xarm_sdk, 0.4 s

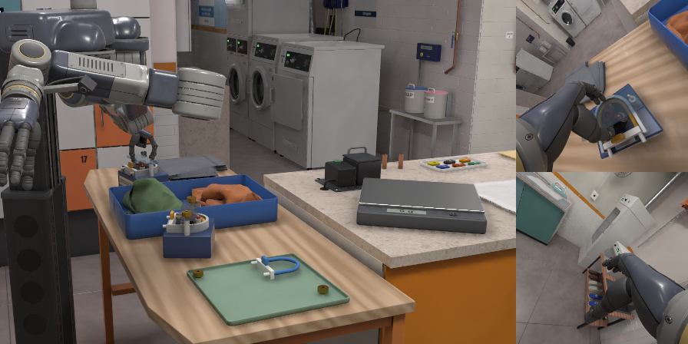R 82 -627 425, 0 -34 -94, 14 -93 34, 96, tips 15 -12 123, 21 106 124, 4 106 125, -13 107 122, -28 104 102. L 15 767 125, -2 2 -100, -80 -60 1, 59, tips 15 -10 124, 24 -83 126, 6 -84 126, -10 -42 59, -22 -41 54. Base. Camera 451 -1596 699, 0 97 -26, 100 1 1
right.set_servo_cartesian([82.2, -626.8, 425.1, 160.2, 2.6, 7.6])
right.set_gripper_position(850)
right.move_thumb(15.0, -12.0, 123.1)
right.move_index(21.1, 105.7, 124.2)
right.move_middle(4.0, 106.3, 125.3)
right.move_ring(-12.5, 106.7, 121.6)
right.move_little(-28.1, 104.4, 102.2)
left.set_servo_cartesian([14.6, 766.5, 124.9, 179.7, 1.3, -53.5])
left.set_gripper_position(519)
left.move_thumb(14.8, -9.9, 124.5)
left.move_index(23.7, -83.3, 125.6)
left.move_middle(6.3, -83.7, 125.6)
left.move_ring(-9.9, -41.8, 58.8)
left.move_little(-22.0, -40.6, 53.8)
base.move(0.0, 0.0, 0.0)

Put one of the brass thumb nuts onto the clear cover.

right.set_servo_cartesian([82.3, -626.7, 425.2, 160.3, 2.6, 7.6])
left.set_servo_cartesian([15.1, 766.5, 154.6, 179.7, 1.4, -53.5])
left.set_gripper_position(525)
left.move_thumb(14.9, -10.4, 124.5)
left.move_index(23.7, -83.0, 125.6)
left.move_middle(6.3, -83.5, 125.7)
left.move_ring(-9.8, -40.8, 63.9)
left.move_little(-21.7, -40.1, 57.7)
base.move(-0.2, 0.2, 0.0)
